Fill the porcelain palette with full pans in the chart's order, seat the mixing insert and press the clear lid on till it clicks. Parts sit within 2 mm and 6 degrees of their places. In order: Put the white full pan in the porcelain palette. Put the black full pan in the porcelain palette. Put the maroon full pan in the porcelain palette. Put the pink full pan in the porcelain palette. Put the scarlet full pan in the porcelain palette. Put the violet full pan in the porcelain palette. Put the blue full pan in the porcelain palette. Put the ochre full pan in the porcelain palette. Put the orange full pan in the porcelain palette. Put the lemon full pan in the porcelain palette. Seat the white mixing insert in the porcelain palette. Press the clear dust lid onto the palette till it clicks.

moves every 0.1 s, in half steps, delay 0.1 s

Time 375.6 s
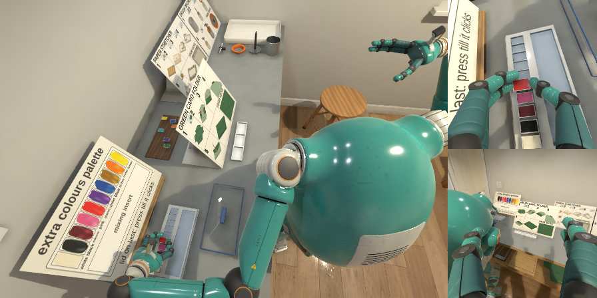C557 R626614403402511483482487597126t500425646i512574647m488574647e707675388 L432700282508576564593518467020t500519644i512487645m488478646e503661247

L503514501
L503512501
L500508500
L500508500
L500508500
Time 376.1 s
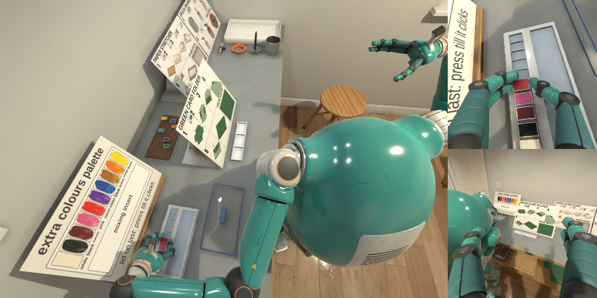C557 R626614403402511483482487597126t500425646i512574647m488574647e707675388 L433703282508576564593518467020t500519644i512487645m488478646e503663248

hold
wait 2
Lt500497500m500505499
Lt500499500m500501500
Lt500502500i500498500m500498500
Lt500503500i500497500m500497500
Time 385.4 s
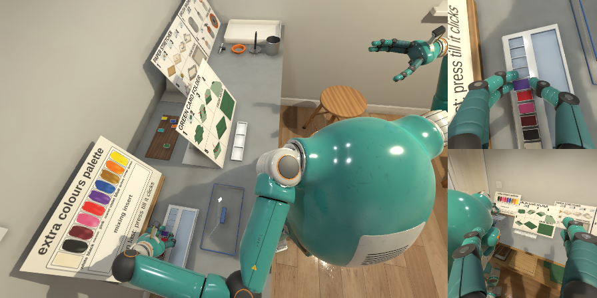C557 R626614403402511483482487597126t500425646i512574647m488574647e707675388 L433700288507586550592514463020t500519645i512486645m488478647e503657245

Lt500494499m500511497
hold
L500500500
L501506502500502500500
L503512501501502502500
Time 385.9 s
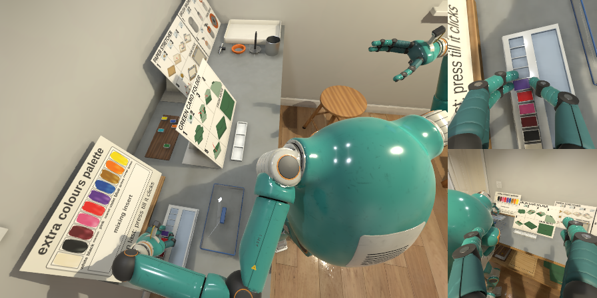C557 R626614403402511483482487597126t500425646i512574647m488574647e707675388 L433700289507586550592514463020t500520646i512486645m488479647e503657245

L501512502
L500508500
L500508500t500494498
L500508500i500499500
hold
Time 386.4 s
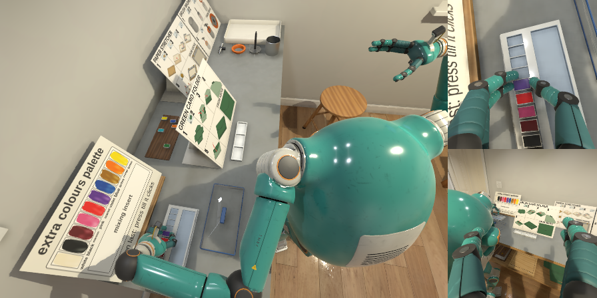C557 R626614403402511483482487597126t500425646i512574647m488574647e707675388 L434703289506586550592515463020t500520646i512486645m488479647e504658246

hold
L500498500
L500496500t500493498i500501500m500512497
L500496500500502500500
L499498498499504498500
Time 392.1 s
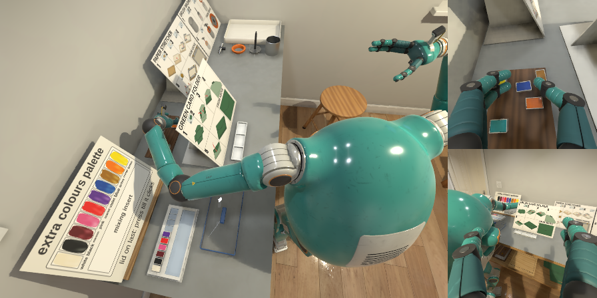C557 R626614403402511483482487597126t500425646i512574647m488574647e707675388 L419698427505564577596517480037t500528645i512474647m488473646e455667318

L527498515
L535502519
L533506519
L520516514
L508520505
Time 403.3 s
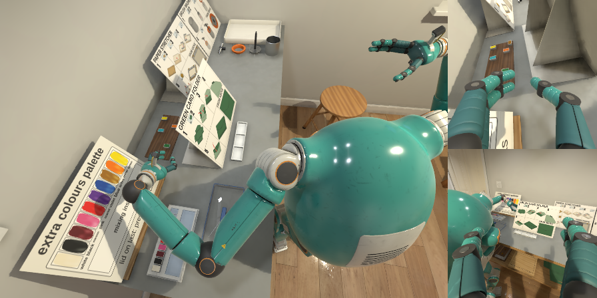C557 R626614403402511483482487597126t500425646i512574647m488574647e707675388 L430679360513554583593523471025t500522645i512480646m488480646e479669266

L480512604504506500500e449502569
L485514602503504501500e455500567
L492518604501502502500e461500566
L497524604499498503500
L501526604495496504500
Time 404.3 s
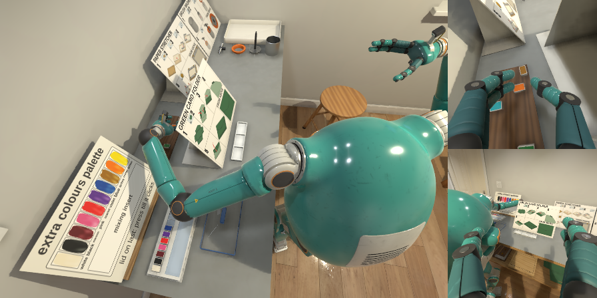C557 R626614403402511483482487597126t500425646i512574647m488574647e707675388 L427690415512557581592525469025t500522645i512480646m488480646e458668304

L512532560491492504500
L510526543493494503500
L507522525
L505516513498498501500
hold
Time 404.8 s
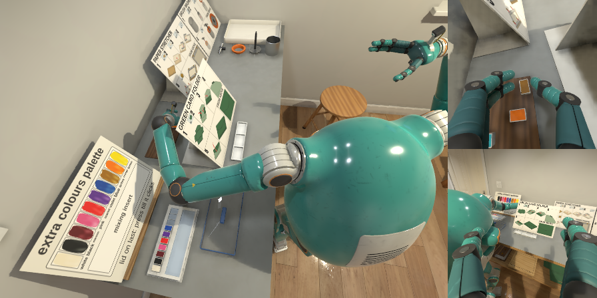C557 R626614403402511483482487597126t500425646i512574647m488574647e707674388 L429697430505563577593526473025t500522645i512480646m488480646e456668316

hold
hold
L500508500
L500518500
L500522500
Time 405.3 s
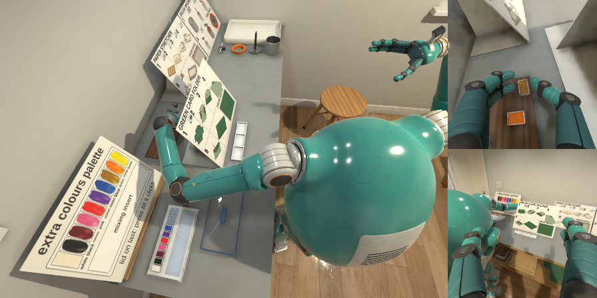C557 R626614403402511483482487597126t500425646i512574647m488574647e707675388 L430700430505564577593525473025t500522645i512480646m488480646e456668316

L501518502
L500514500
L500510500
hold
L500502500
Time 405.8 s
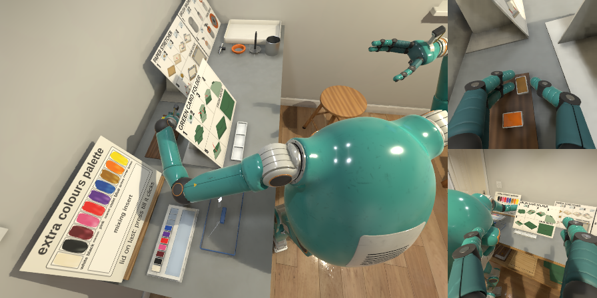C557 R626614403402511483482487597126t500425646i512574647m488574647e707675388 L430704431505563577593526473025t500522645i512480646m488480646e457671317

Lt500496500i500504500m500503500
Lt500495500m500504500
Li500504500
Lt500495500i500505500m500504500
Lt500496500m500504500
Li500504500
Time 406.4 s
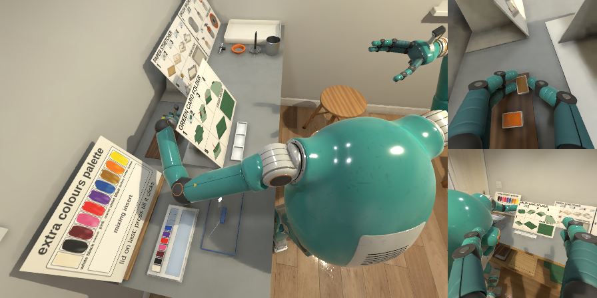C557 R626614403402511483482487597126t500425646i512574647m488574647e707675388 L430704431505563577593526473015t500516645i512485646m488484646e457671317

Li500501500m500501500
Lt500496498i500502499m500503499
Lt500493497i500504498m500506498
Lt500492497
Li500504498m500508497
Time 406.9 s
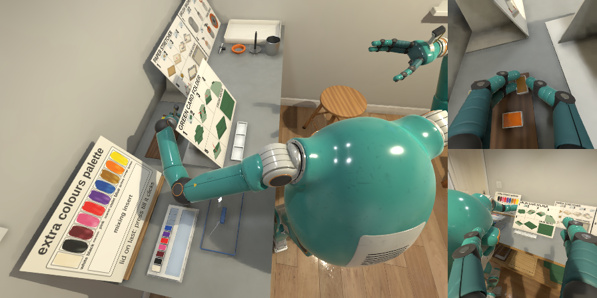C557 R626614403402511483482487597126t500425646i512574647m488574647e707675388 L430704431505563577593526473010t500514645i512489645m488484647e457671317

Li500503499
Lm500509497
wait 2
L499494498
L498486494
L496474484
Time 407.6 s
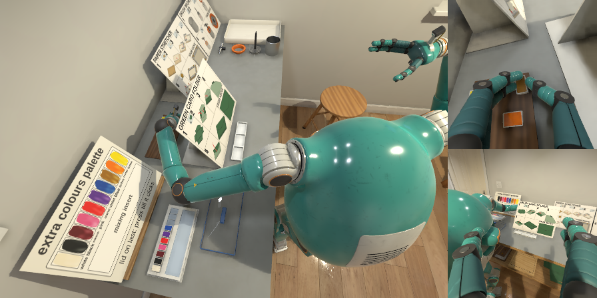C557 R626614403402511483482487597126t500425646i512574647m488574647e707675388 L430703430505563577593526473008t500513645i512493644m488483647e457670317

L490466469500502500500
L486460452500506500500
L483458434500508500500
L486458418500510500500
L488460408501512502500
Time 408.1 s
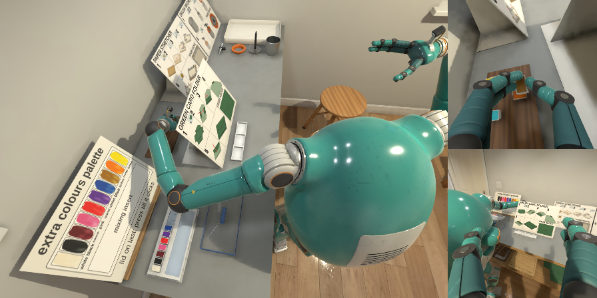C557 R626614403402511483482487597126t500425646i512574647m488574647e707675388 L427693418508564577592526469008t500513645i512493644m488483647e456666308

L493468404501514502500
L498478400500516500500
L507488401500520500500
L513496399500522500500
L518504401500522500500e528504444
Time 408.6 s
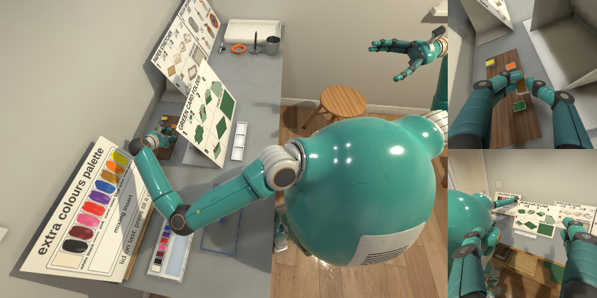C557 R626614403402511483482487597126t500425646i512574647m488574647e707675388 L427687391518564575586527456008t500513645i512493644m488483647e461664291

L524512401500522500500m500510496e532506445
L528518404500522500500e534508449
L528522404500522500500e535508452
L526526406500522500500e535508457
L526528406502522499500e536506459
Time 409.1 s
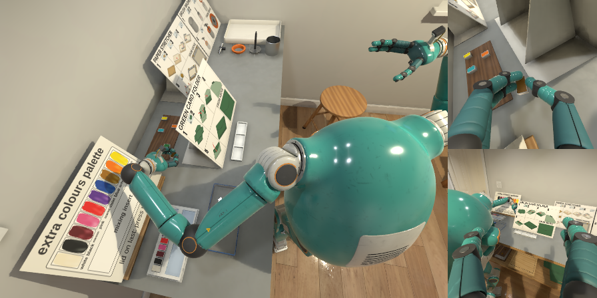C557 R626614403402511483482487597126t500425646i512574647m488574647e707675388 L433691365532564570575528440008t500513645i512493644m488484646e469666276

L524530407502520499500e535508463
L524530407500518500500e534506466
L522530417500516500500e529500470
L518530429500514500500e525500476
L514528447500510500500
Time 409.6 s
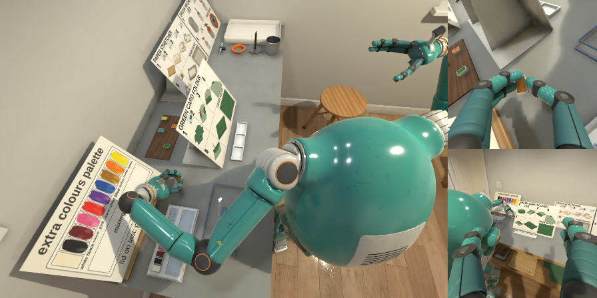C557 R626614403402511483482487597126t500425646i512574647m488574647e707675388 L440699341543563565564529429008t500513645i512493644m488484646e479668266

L508526465500506500500
L504520481
L502514493
L502508499
hold
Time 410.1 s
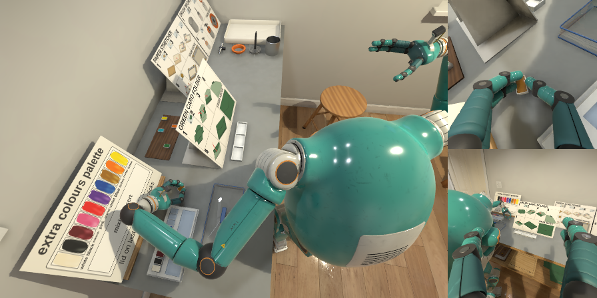C557 R626614403402511483482487597126t500425646i512574647m488574647e707675388 L442704334546563563561529426008t500513645i512493644m488484646e482669263

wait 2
L500502500
L500504500
L500506500
L500506500
L500506500
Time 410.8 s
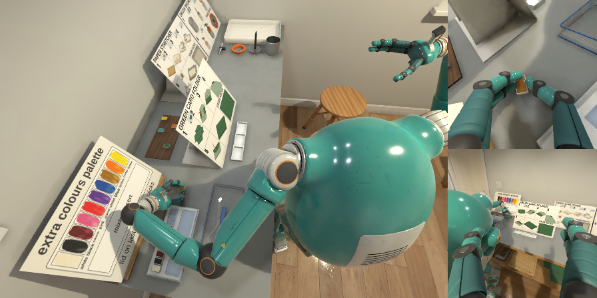C557 R626614403402511483482487597126t500425646i512574647m488574647e707675388 L442705334546563563561529426008t500513645i512493644m488484646e483669263

hold
L500502500
L500504500
hold
L500500500
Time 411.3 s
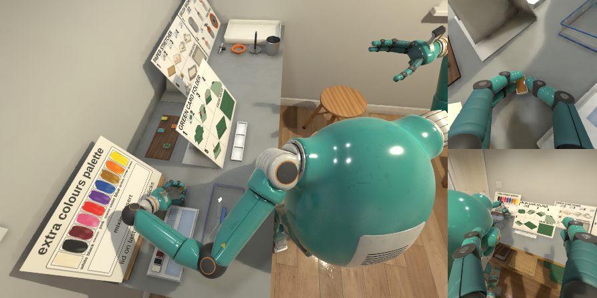C557 R626614403402511483482487597126t500425646i512574647m488574647e707675388 L442706334546563563561529426008t500513645i512493644m488484646e483670264

hold
hold
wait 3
Lt500496499m500508497
Lt500499500m500503499
Lt500501500i500499500m500499500
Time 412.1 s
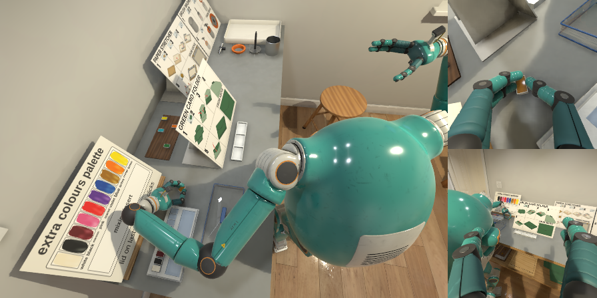C557 R626614403402511483482487597126t500425646i512574647m488574647e707675388 L442706334546563563561529426008t500513645i512493644m488484646e483670264

Lt500502500i500498500m500498500
Lt500503499i500496500m500497500
Lm500497500
Lt500502500
Lt500503500i500495501m500501500
L500498500t500506501i500490502m500498500
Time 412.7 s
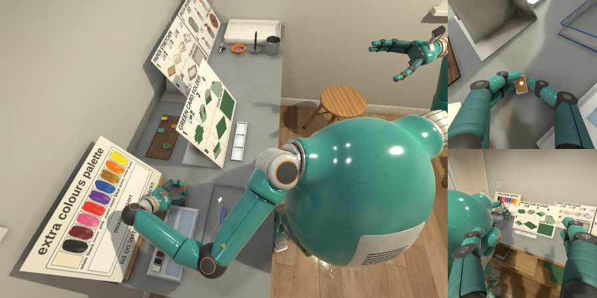C557 R626614403402511483482487597126t500425646i512574647m488574647e707675388 L442706334546563563561529426015t500517645i512489644m488480646e483670264

L500488500500498500500t500510500i500486502m500494500
L500480500498492501500
L500478500496486501500t500506500i500492501
L502480499496480500500
L502482499496474500500m500499500
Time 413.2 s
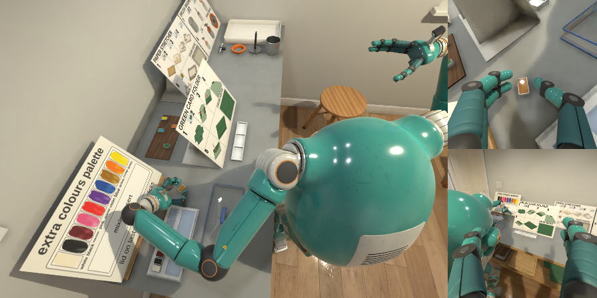C557 R626614403402511483482487597126t500425646i512574647m488574647e707675388 L442703334542564564565528430035t500527645i512475646m488475647e484669261

L502484499496470500500
L502488499494468500500
L503490501494464500500
L503492501494464500500
L503494501494464500500
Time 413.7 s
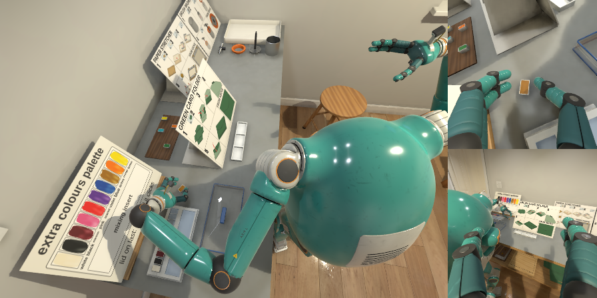C557 R626614403402511483482487597126t500425646i512574647m488574647e707675388 L442699334523568570582525449037t500528645i512474646m488474647e493667254

L501496502494464500500
L501498502493464498500
L503498501495464498500
L503500501495464498500
L503500501495464498500
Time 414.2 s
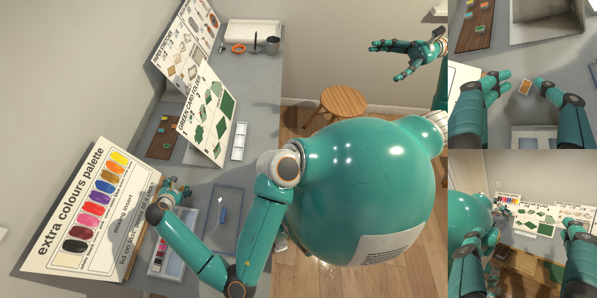C557 R626614403402511483482487597126t500425646i512574647m488574647e707675388 L442698334499572569595522478037t500528645i512474646m488474647e502665249

L503500501494464496500
L501500502494466496500
L501500502494466496500
L501502502494464496500
L503502501494464496500
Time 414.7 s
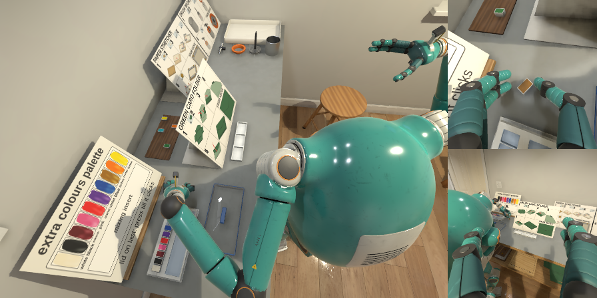C557 R626614403402511483482487597126t500425646i512574647m488574647e707675388 L441698335480576562598518509037t500528645i512474646m488474647e507662246

L503502501496464495500
L501504502496464495500
L501506504496464495500
L501504504496464495500
L499504503499466496500
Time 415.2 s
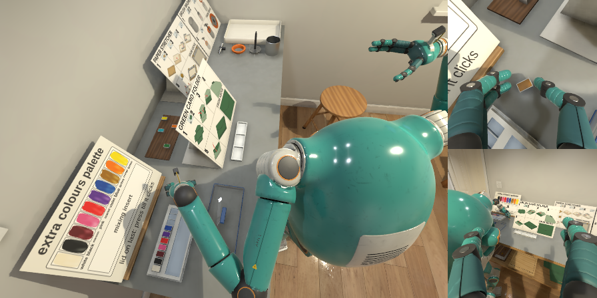C557 R626614403402511483482487597126t500425646i512574647m488574647e707675388 L442699335464579549590515540037t500528645i512474646m488474647e507664246

L499504503499470496500
L501506502499476496500
L501506502499482496500
L501506502499488498500
L500504500499494498500
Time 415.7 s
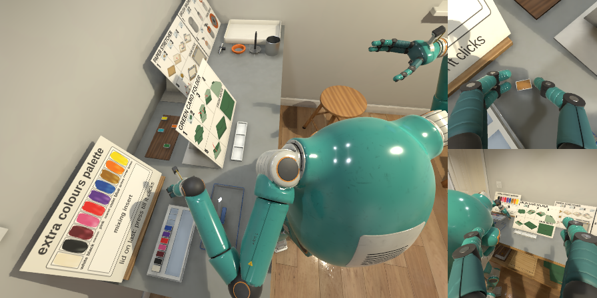C557 R626614403402511483482487597126t500425646i512574647m488574647e707675388 L441701335456581538578513562037t500528645i512474646m488474647e505669250

L500502500
hold
hold
hold
L501508502
L503516501
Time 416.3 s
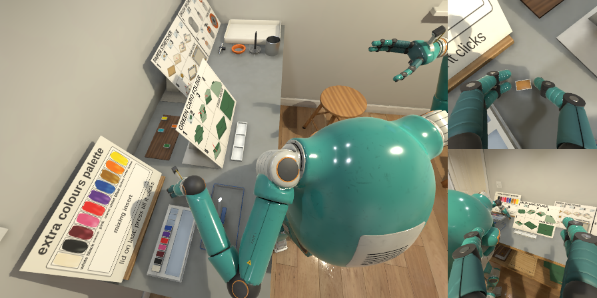C557 R626614403402511483482487597126t500425646i512574647m488574647e707675388 L441701335456582537576512564037t500528645i512474646m488474647e504669250

L503520501
L500520500
L500516500
L500510500
hold
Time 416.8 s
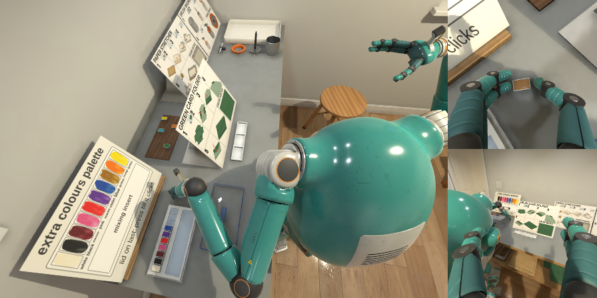C557 R626614403402511483482487597126t500425646i512574647m488574647e707675388 L442706335456582537576512564037t500528645i512474646m488474647e506672251

hold
Lt500497500i500504500m500504500
Lt500496500m500505500
Li500505500
Lt500496500i500505500m500505500
Lt500496500i500504500m500505500
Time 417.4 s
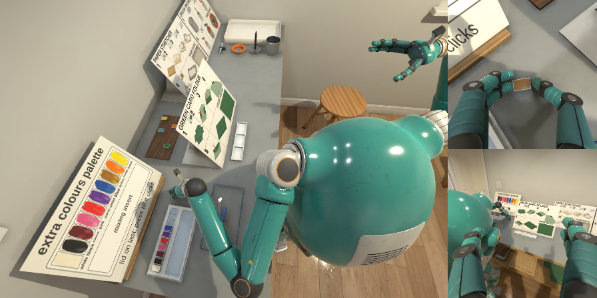C557 R626614403402511483482487597126t500425646i512574647m488574647e707675388 L442706335456582537576513564029t500524645i512478646m488477647e506672251

L500502500500502500500t500496500i500503500
Lt500499500i500501500m500502500
L500502500t500496498i500502499m500505498
Lt500493497i500504498m500507497
hold
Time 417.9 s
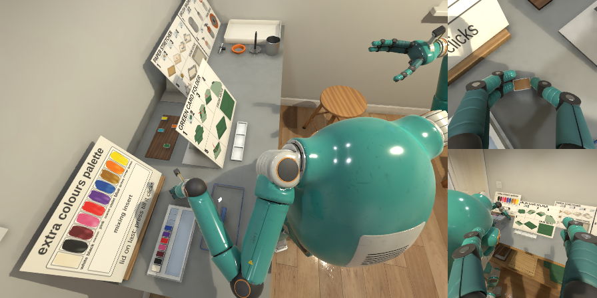C557 R626614403402511483482487597126t500425646i512574647m488574647e707675388 L442706335456582537576513563024t500521645i512482646m488479647e506672251

Lt500496499i500502499m500506498
Lt500499500i500499501m500505499
hold
hold
Lt500499500m500502500
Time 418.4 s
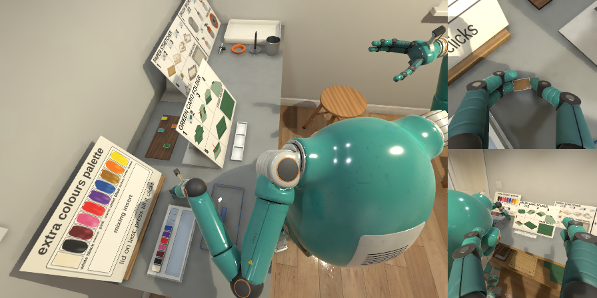C557 R626614403402511483482487597126t500425646i512574647m488574647e707675388 L442706335456582537577513563023t500521645i512483646m488479646e507672251

Li500501499m500499500
Lt500501500i500500499m500498500
Lt500502500i500499499m500498500
Li500498500
hold
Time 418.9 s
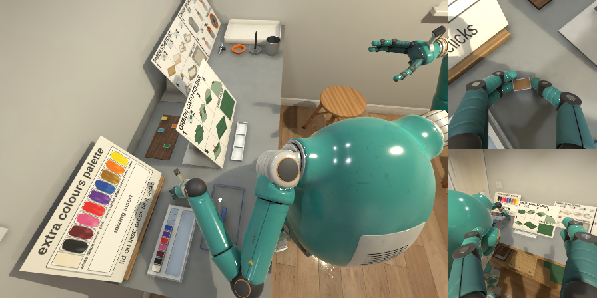C557 R626614403402511483482487597126t500425646i512574647m488574647e707675388 L442706335456582537577513563025t500523645i512483645m488477646e507672251

Lt500500499m500498500
L500498500
L500496500t500496501i500500502m500504501
Lt500497501m500504500
hold
Lt500500499m500501500
Lt500496499i500502499m500504499
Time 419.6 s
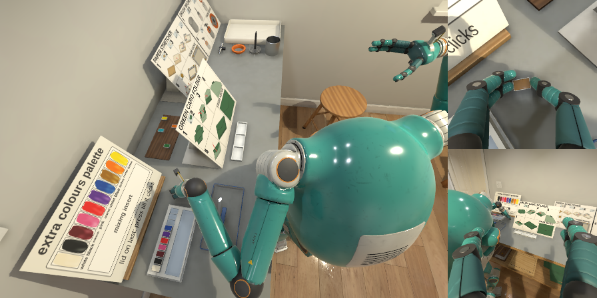C557 R626614403402511483482487597126t500425646i512574647m488574647e707675388 L442706335456582537577513563024t500521646i512482647m488478647e506672251

Lt500493497i500505498m500506498
Lt500492498m500507498
Lt500492498i500505499m500508498
Li500503499m500509497
Li500503499
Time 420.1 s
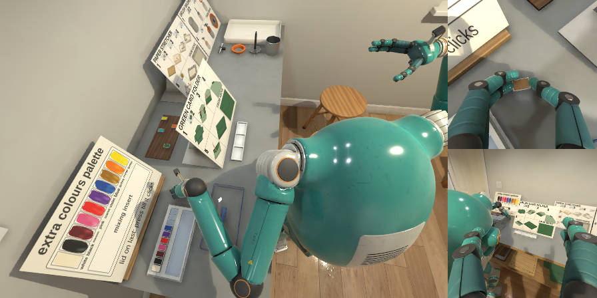C557 R626614403402511483482487597126t500425646i512574647m488574647e707675388 L442706335456582537577513563020t500519645i512486645m488478647e506672251

Lm500511497
L499496498i500501500m500510497
L499490498
L498480494500504500500t500494498
L498468488500510500500
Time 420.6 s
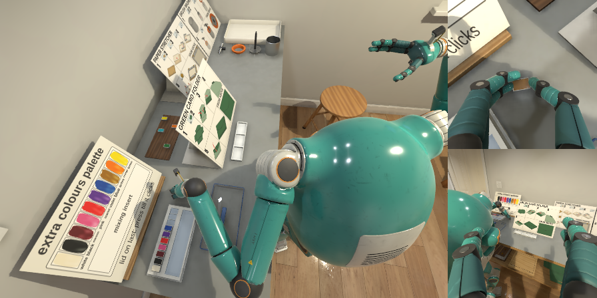C557 R626614403402511483482487597126t500425646i512574647m488574647e707675388 L442705335456582537577513563018t500519645i512489645m488478647e506671250

L496462478500518500500t500495498m500509498
L494464468500526500500i500499500
L492468462500532500500
L491476459500536500500
L489482455501538502500
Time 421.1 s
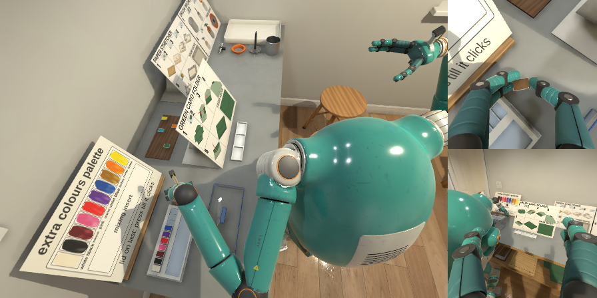C557 R626614403402511483482487597126t500425646i512574647m488574647e707675388 L441696329464582544587513548019t500519645i512488645m488478647e508660244

L489486455501538502500t500494498i500501500m500510497
L490492457501538502500
L490496457500538500500t500493498
L489498455500538500500
L490502457501538502500
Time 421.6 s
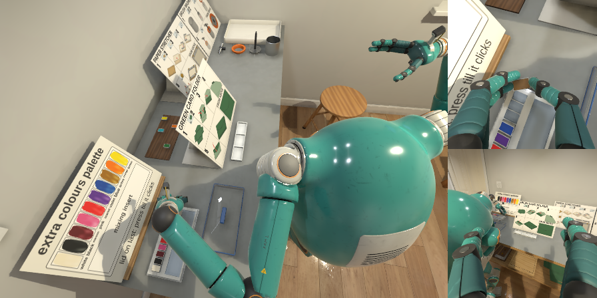C557 R626614403402511483482487597126t500425646i512574647m488574647e707675388 L438693317480582554598514515019t500519645i512489645m488478647e511653242

L490506457501538502500t500495498m500509497
L490508457498538501500t500495499i500499501m500508498
L491512459498536501500t500496499
L492516462501532502500
L494520468501526502500i500499500m500507498
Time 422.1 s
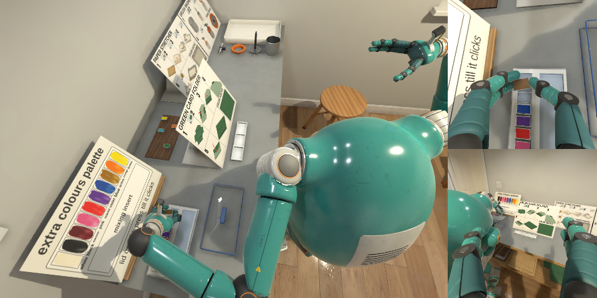C557 R626614403402511483482487597126t500425646i512574647m488574647e707675388 L436694305499582558597515481019t500519645i512488645m488478647e506653243

L495522476500520500500t500497499i500498500m500506498
L496520484498512501500
L497516493498506501500t500498499
L499512498t500496499m500507498
L500506500t500494498i500502499m500508498
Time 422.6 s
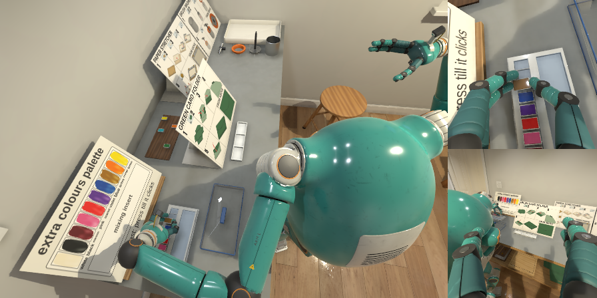C557 R626614403402511483482487597126t500425646i512574647m488574647e707675388 L435699300508582557592515465021t500520645i512486646m488478647e503655245

Lt500492498i500503499m500509498
Lt500492497
hold
L502502499500502500500t500495498m500509498
L504508499500504500500t500496499i500499501m500508498
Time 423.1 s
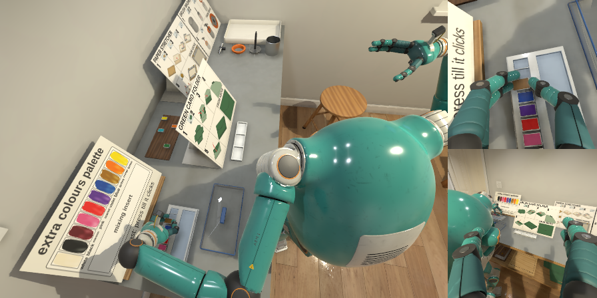C557 R626614403402511483482487597126t500425646i512574647m488574647e707675388 L435700300508582557592515465018t500518645i512488645m488477647e502655245

L502512499501504502500t500497500
L500510500
L500508500t500497499i500499500m500507498
L500508500t500497499i500498500m500506498
L500506500t500498499
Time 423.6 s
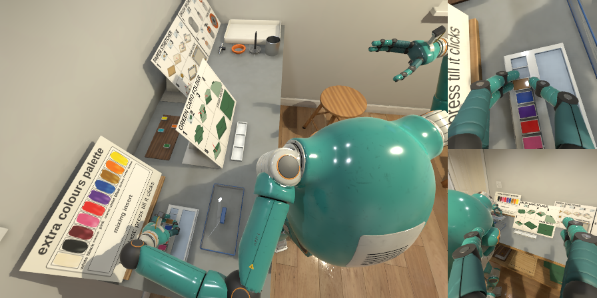C557 R626614403402511483482487597126t500425646i512574647m488574647e707675388 L435702299509582557591516463020t500519646i512487646m488478647e503656245

Lt500499499i500497501m500504499
Lt500498499
Lt500496499i500501500m500507499
Lt500493498i500503499m500508498
Lt500492497i500505498m500510497
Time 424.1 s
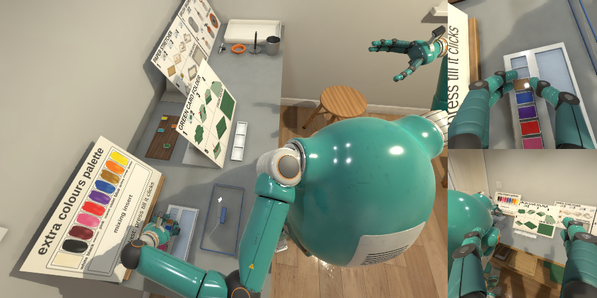C557 R626614403402511483482487597126t500425646i512574647m488574647e707675388 L435703299509582557591516463021t500520645i512485646m488478647e503657245

L502502499t500495499i500502500m500507498
Lt500498499i500499500m500504499
Lt500501500m500501500
Lt500502500i500496500m500499500
Lt500503500i500496500m500497500
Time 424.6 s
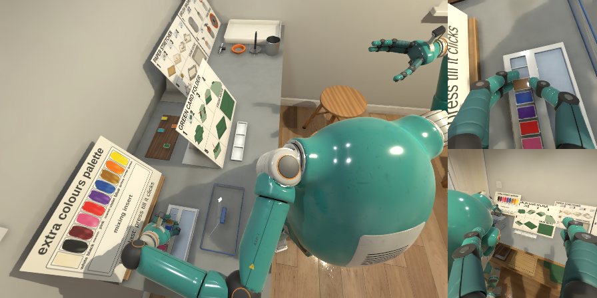C557 R626614403402511483482487597126t500425646i512574647m488574647e707675388 L435703299509582557591516463020t500520645i512487645m488478647e503657245

Lt500505501i500495501m500496500
Li500496501
Lt500505501
Lt500505501i500498500m500501500
Lt500506501m500501500
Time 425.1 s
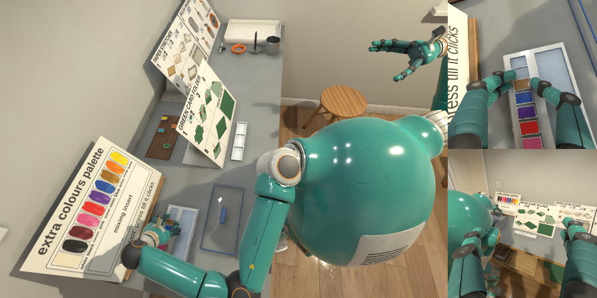C557 R626614403402511483482487597126t500425646i512574647m488574647e707675388 L435703299509582557591516463028t500522645i512481646m488474647e503657245

hold
L501496502t500509500i500494500m500498499
L502488506t500509500i500494500m500499499
L503476518t500505500i500494500
L502466533t500499500
L500462551502500499500t500496500
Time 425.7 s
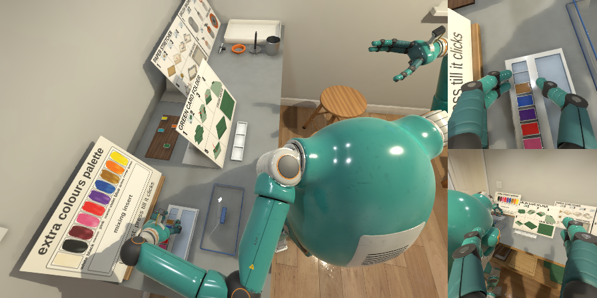C557 R626614403402511483482487597126t500425646i512574647m488574647e707675388 L436699302509582557591516463040t500531645i512475646m488474646e503655245

L500460568
L499460582502500499500
L498460595504500499500
L494466601
L491474604504498499500
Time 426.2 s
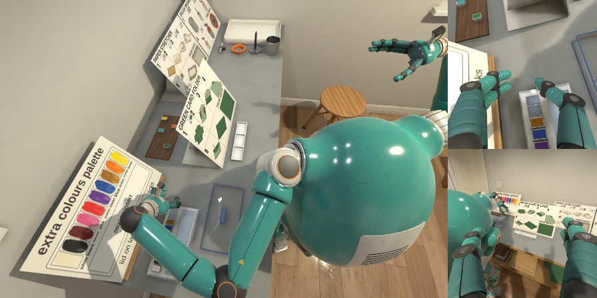C557 R626614403402511483482487597126t500425646i512574647m488574647e707675388 L436689323510580559592516463037t500528645i512474646m488474646e495652248

L487480606506500498500
L484486604506500498500
L480494604506500498500
L477498603506502498500
L475502604506502498500
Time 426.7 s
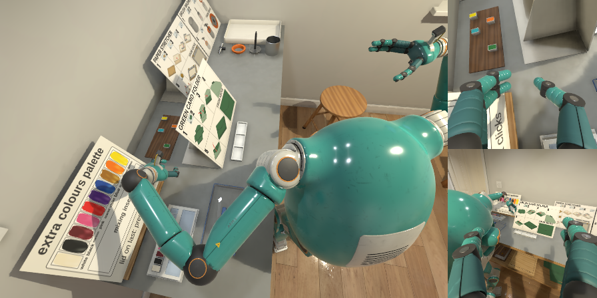C557 R626614403402511483482487597126t500425646i512574647m488574647e707675388 L432684352511578562592515464037t500528645i512474646m488474646e478652260

L475508604506500498500
L475512604506500500500
L476514605506500500500
L480516604
L482518603504498499500
